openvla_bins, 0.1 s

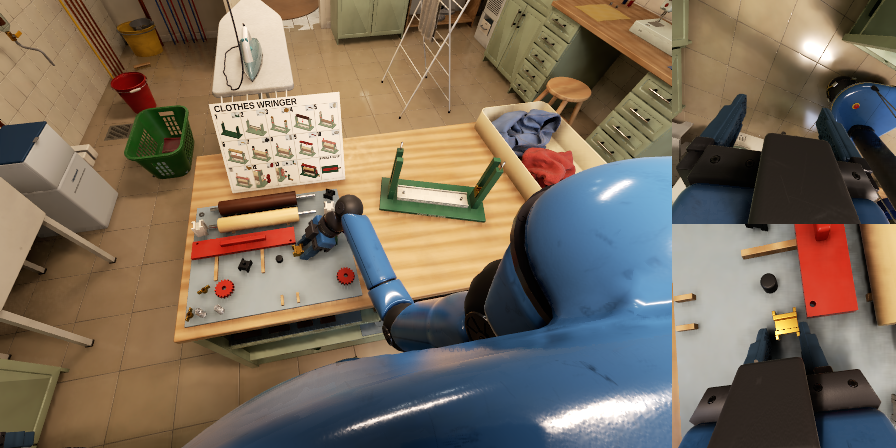R -99 79 869, -60 54 59, -21 -82 53, 39. L -730 495 604, 0 55 84, 91 -35 23, 94. Base. Head -25 57. Camera 1619, 0 -55 -84

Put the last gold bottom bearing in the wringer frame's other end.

125 128 128 128 128 128 106 128 128 128 128 128 128 255 128 128 128 128 128
